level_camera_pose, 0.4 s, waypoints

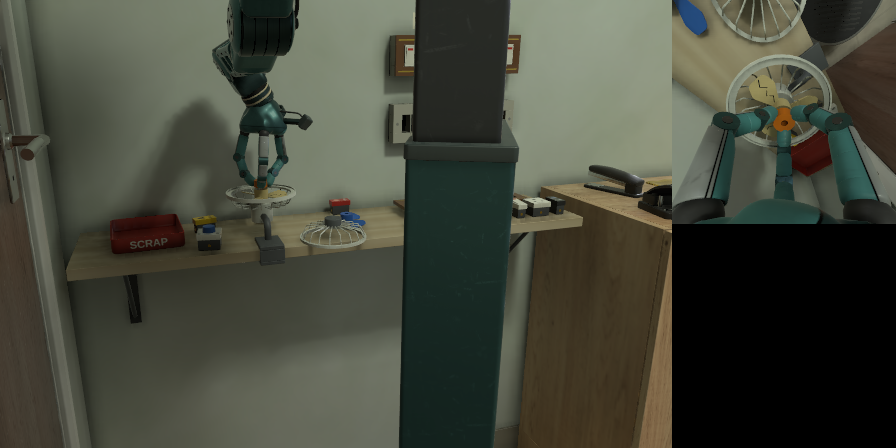R -154 250 1167, -7 99 -12, -75 -13 -64, 19, tips 0 -17 152, 15 9 152, -16 9 151. Base. Camera 365, 0 28 96, 100 1 0
R461563542493599488425487436019t500500500i500500500m500500500 B500500500

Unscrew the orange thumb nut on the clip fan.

R461562542498599487455488412017t500527484i466480472m532481474
